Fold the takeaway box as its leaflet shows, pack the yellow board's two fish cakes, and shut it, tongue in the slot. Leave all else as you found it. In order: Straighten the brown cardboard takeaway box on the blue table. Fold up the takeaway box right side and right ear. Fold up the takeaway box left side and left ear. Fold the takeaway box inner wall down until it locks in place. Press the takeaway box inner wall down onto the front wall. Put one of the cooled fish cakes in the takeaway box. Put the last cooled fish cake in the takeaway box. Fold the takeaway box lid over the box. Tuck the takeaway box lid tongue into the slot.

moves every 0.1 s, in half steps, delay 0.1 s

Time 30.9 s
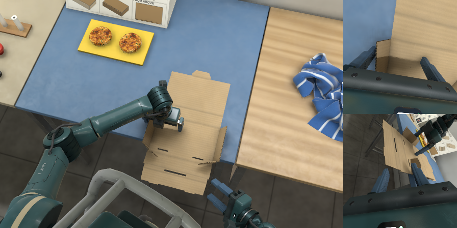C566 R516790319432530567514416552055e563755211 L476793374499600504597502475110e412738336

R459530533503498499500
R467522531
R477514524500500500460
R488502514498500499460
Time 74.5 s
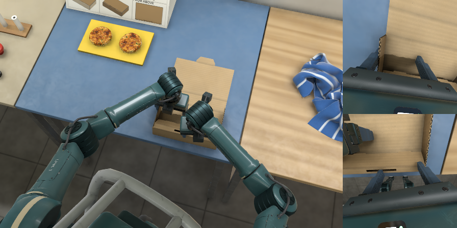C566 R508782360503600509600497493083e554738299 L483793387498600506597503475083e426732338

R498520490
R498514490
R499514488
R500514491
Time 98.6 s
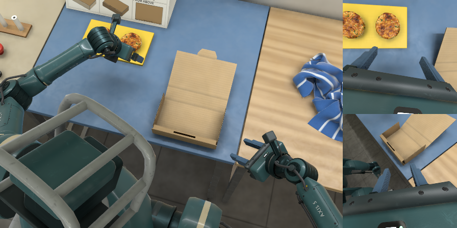C566 R533753345446567551568500573050e576686248 L443769436520591537589499454106e372732374

B521524491
L501500498 B516519492
B511513495
B507508497
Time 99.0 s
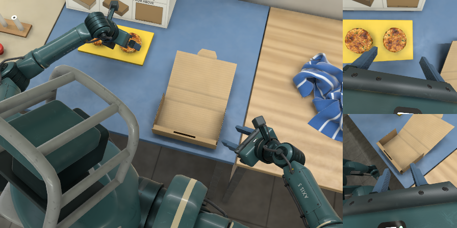C566 R530753351447567552569500572050e569686255 L442769445521591537588499452106e368732385

hold
hold
hold
hold
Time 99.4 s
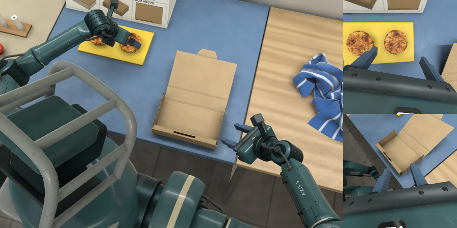C566 R530753352447567552570500572050e569686255 L442769445521591537588499452106e368732386

hold
L503500517495500502500
L506504534490500506500
L509526545483498512500
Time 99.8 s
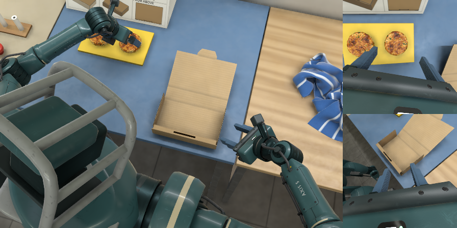C566 R529753352447567552570500572050e569686255 L442769449519592533588499452106e372730388

L509550545478496514500
L507566530481498511500
L502572514488500507500
L499566506
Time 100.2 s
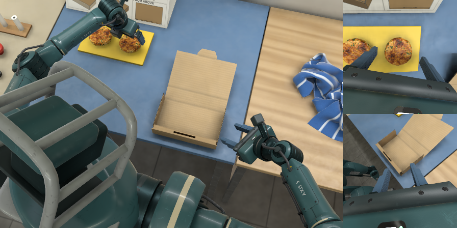C566 R530753352447567552570500572050e569686256 L443783456511597520588500453106e386729391

L501554503
L500536500
L500522500
L500510500
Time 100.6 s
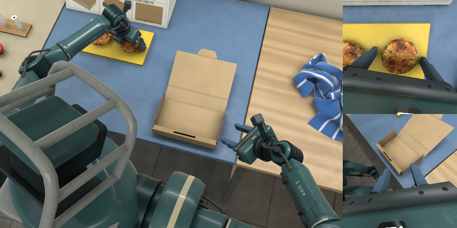C566 R529753352447567552570500572050e569686256 L443791456510597520588500453106e388731390

hold
hold
L500508500498500499460
L500504500498500499460
L501504498500500500460
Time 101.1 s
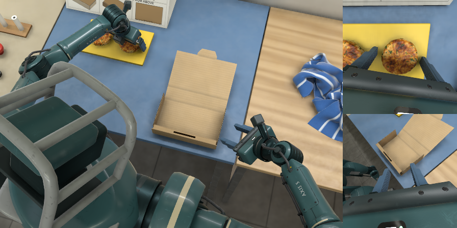C566 R529753352447567552570500572050e569686256 L443790456510597520588500453096e388731390

hold
hold
L497500501
L497486501
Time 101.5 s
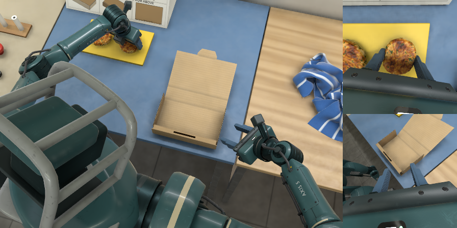C566 R529753352447567552570500572050e569686255 L444791456510597520588500453062e388732390

L498464499498500499497
L497440492
L495426484
L494432479
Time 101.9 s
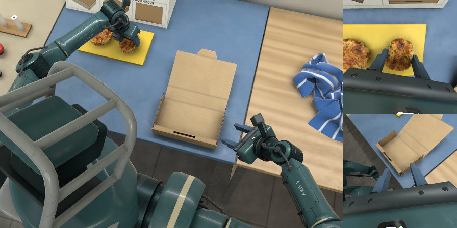C566 R529753352447567552570500572050e569686256 L443781455511597520588500453059e384728391

L494450479
L495474487
L500492496500500500504
L500500500
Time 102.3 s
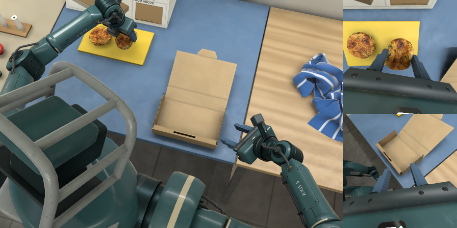C566 R529753352447567552570500572050e569686255 L442772451511597520588500453059e380727392

hold
L500500500500500500496
hold
hold
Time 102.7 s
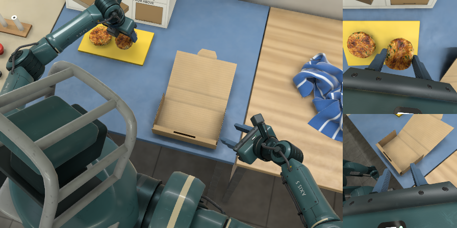C566 R529753352447567552570500572050e569686256 L442772451511597520588500453060e380727392

L499492479500504500500
L499484453500510500500
L513478419501516498500e467518486
L530476392501522498500
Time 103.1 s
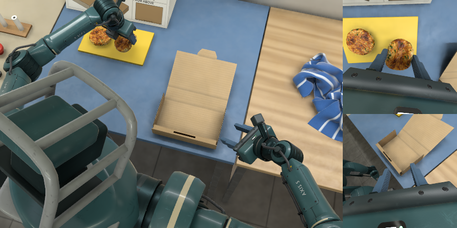C566 R529753352447567552570500572050e569686256 L442770444512597520586500449060e375729390

L548478383500522500500
L561482385500520500500
L575486392500518500500
L583490398500518500500
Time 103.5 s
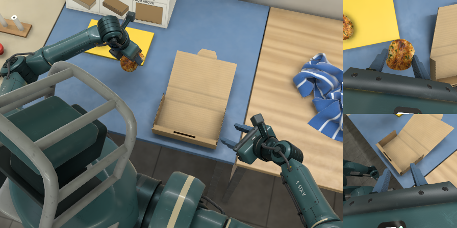C566 R529753352447567552570500572050e569686255 L454765419516597519577500436060e378732389

L590492402500518500500
L595496406500518500500
L601502412501518498500
L603510417501516498500e596512480
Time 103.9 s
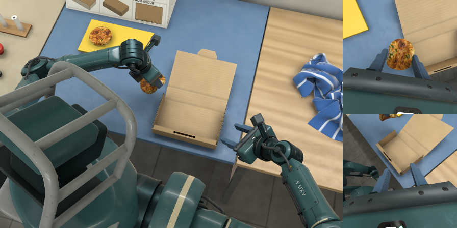C566 R529753352447567552570500572050e569686255 L477765396519597517566500425060e397735388

L604518424501518498500e595510473
L605530431501518498500e589506468
L601552440501514498500e582510460
L589572450499508497500
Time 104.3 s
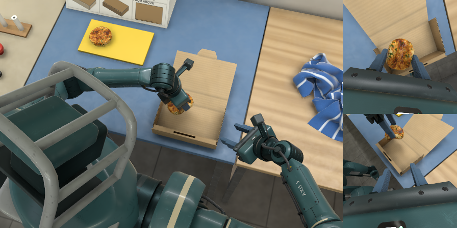C566 R529753352447567552570500572050e569686256 L498770382521597515557500418060e417737380

L562582468498504499500
L537584485
L517566493501500498500
L505542498501500498529
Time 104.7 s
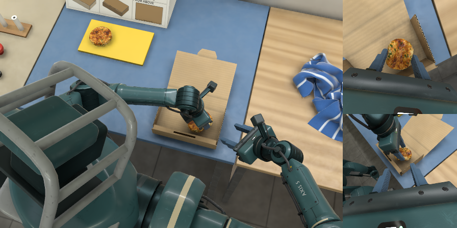C566 R529753352447567552570500572050e569686256 L510788376521597514555500416060e425740373

hold
L499502502
L498480504
L494460504
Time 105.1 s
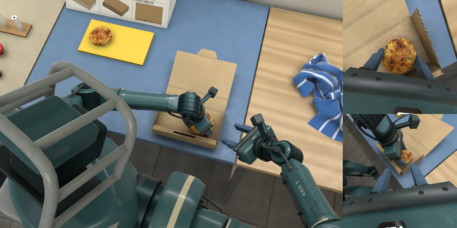C566 R530753352447567552570500572050e569686256 L510791375521597514555500416084e424740373

L490442502
L487432503500498500517
L468424515504486497500
L443426530504474495500e460482536
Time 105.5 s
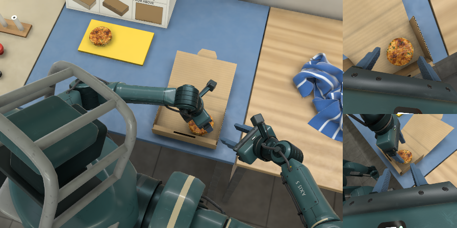C566 R530753352447567552570500572050e569686256 L508777376522596515557500418102e422736378

L420444545504470495500e436480544
L402464559505472498500e414478549
L394478566505474498500e399476546
L391488569504476497500e393484532
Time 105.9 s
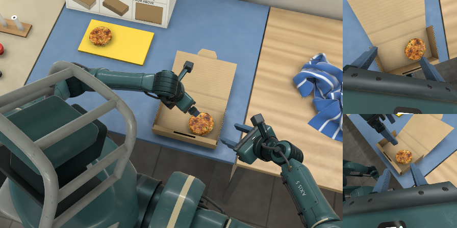C566 R529753352446567552570500572050e569686256 L486765389521595525575501433106e404732388

L391496572504478497500
L394500575503480499500
L397502574503482499500
L398504577504482497500
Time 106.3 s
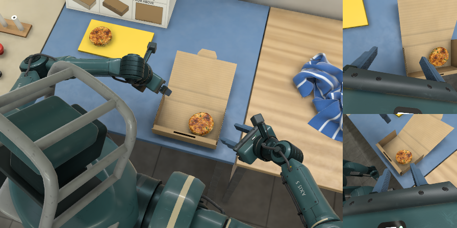C566 R529753352447567552570500572050e569686255 L465764403519594530583501444106e380730390

L397506579503482499500
L401508579503484499500
L403508584504484497500
L406510583504484497500
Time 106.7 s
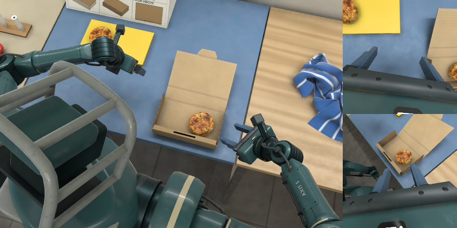C566 R529753352447567552570500572050e569686256 L440765423516592535590501457106e360727386

L405510585503484499500
L406510588503484499500
L414510585504486497500
L420510581504486497500
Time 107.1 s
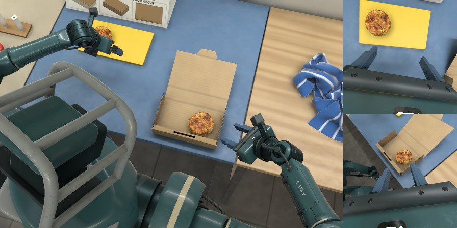C566 R529753352447567552570500572050e569686256 L422767439513591538594500467106e349723382

L443506561503490499500
L465504541502494501500
L484500519
hold
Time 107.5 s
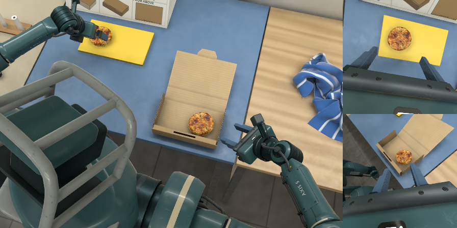C566 R529753352447567552570500572050e569686256 L410769451512591540596500473106e347722381

hold
hold
hold
hold
L507500517497500501500
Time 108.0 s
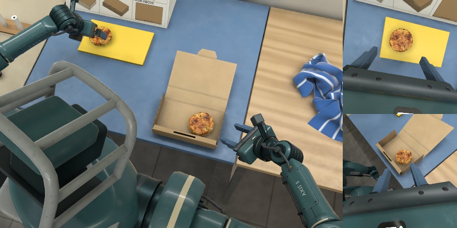C566 R529753352447567552570500572050e569686256 L410768452511591540596500473106e347722381

L514504536490500502500
L518524549481500506500
L520546550476500508500
L515564537479500506500
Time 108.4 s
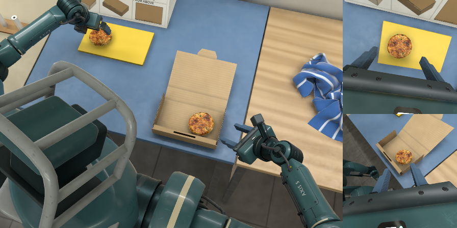C566 R530753352447567552570500572050e569686256 L414775462508596526596499473106e361723388

L506576519485500504500
L501570507494500504500
L502558501
L500540500
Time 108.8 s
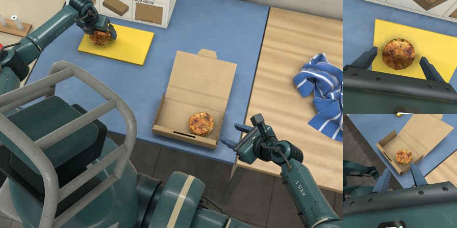C566 R529753352447567552570500572050e569686256 L415789463506598521596500473106e370727390

L500522500
L500510500
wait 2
L498508499498500499460
L498504499498500499460
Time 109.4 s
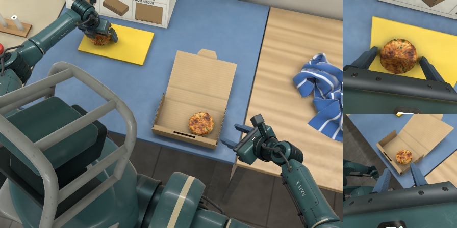C566 R530753352447567552570500572050e569686256 L415790464506597522596500473106e371727390

L498504499498500499460
hold
hold
L501500498500500500460
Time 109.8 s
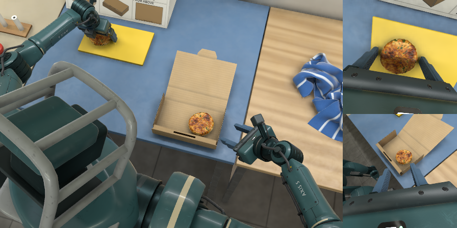C566 R529753352447567552570500572050e569686256 L414790464506597522596500473093e371727390

L503486499500500500468
L499466497
L497440492
L495426484
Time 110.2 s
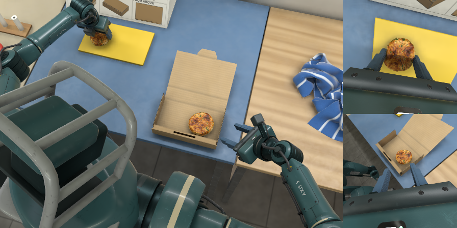C566 R529753352447567552570500572050e569686256 L414781462506597522596500473061e368725390

L494432481500500500497
L494450479
L495474487
L498492495
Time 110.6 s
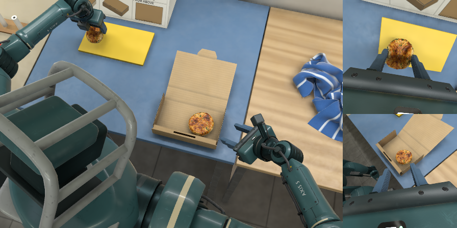C566 R529753352447567552570500572050e569686256 L413772459506597522596500473058e362721390

hold
hold
L502494483500506500505
L505488462500512500500
L520482432501518498500
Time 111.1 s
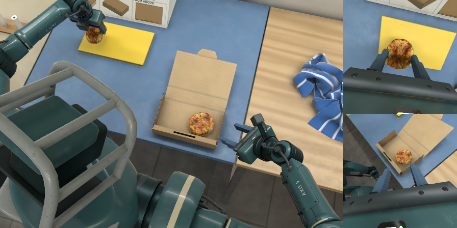C566 R530753352447567552570500572050e569686256 L414771456507597522595500470064e359721388

L541478407501524498496
L558480399500526500500
L571484401500524500500
L577488406498522499500
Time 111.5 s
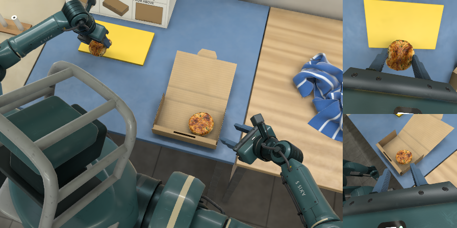C566 R529753352447567552570500572050e569686256 L424767436511597521589500453060e355722386

L583490407498520499500
L586490411500520500500
L588490416501520498500
L591494415501520498500
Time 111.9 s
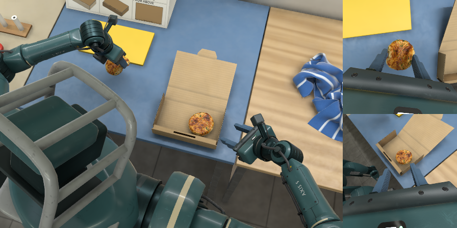C566 R529753352447567552570500572050e569686256 L442764416514597520580500440060e365726389

L591498420500520500500
L593502419500522500500
L596506422501524498500
L593518428501524498500
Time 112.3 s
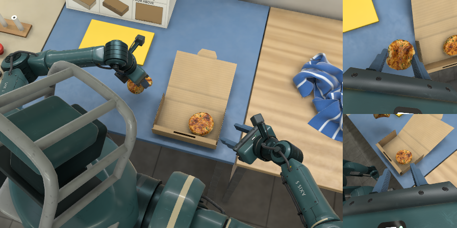C566 R529753352447567552570500572050e569686256 L466765396518597517568500426060e383729391

L592532431501526498500
L582554442500520500500
L569576454498514499500
L546586469
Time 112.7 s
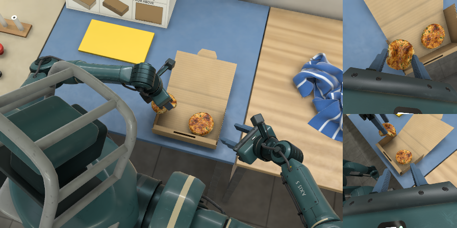C566 R530753352447567552570500572050e569686256 L484777383521597514555500417060e400735387

L523584485501502498500
L509562495
L502536501501500498528
L499518502
